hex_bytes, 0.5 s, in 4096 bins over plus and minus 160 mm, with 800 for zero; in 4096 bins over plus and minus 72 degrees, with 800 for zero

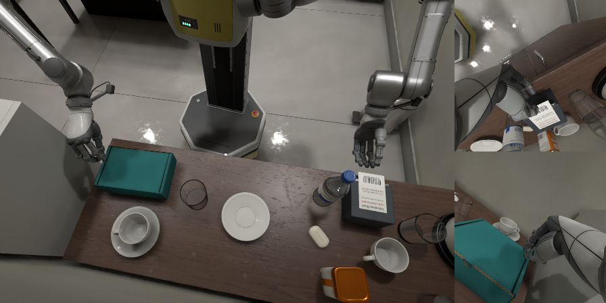R -402 675 302, 10 91 -40, 3 -41 -91, 0, tips 18 46 134, 25 57 135, 6 54 135, -11 55 131. L 432 719 289, -5 26 -96, -1 -97 -26, 26, tips 15 -29 134, 25 -72 135, 7 -71 135, -12 -72 131. Base. Camera 801, -3 91 42, 100 3 0

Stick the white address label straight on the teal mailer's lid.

7FB80680B800800800FFC80080080080080080080080080080080080076D832968800800800C218007F380080080D8008008008007FB815800800800800
